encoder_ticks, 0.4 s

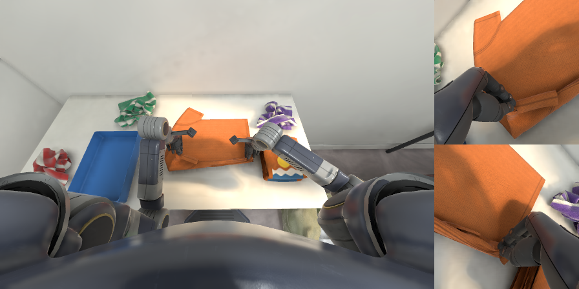R joints 62 43 -103 112 29 -87 52, 365 -144 39, -35 0 -93, 93 0 -35, 0, tips 14 44 124, 22 50 126, 5 53 126, -13 47 122, -28 49 109. L joints -8 6 2 116 -2 -106 6, 369 166 80, -35 0 -94, -94 -1 35, 0, tips 14 -43 124, 22 -48 125, 4 -52 126, -13 -47 122, -28 -49 109. Torso joints 618. Base. Head 0 62. Camera 97 -1 660, 47 0 -88, 0 -100 0
2750,2536,872,3318,2378,1057,2639,0,14,44,124,22,50,126,5,53,126,-13,47,122,-28,49,109,1954,2118,2070,3368,2023,844,2113,0,14,-43,124,22,-48,125,4,-52,126,-13,-47,122,-28,-49,109,618,0,0,2048,2047,2753

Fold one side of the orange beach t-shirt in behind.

2664,2548,967,3227,2471,1021,2597,0,20,80,103,18,29,115,5,41,120,-13,47,122,-27,49,110,1967,2233,2078,3200,2030,813,2095,0,20,-80,103,19,-27,115,5,-40,120,-13,-47,122,-28,-49,109,618,0,0,2048,2047,2752
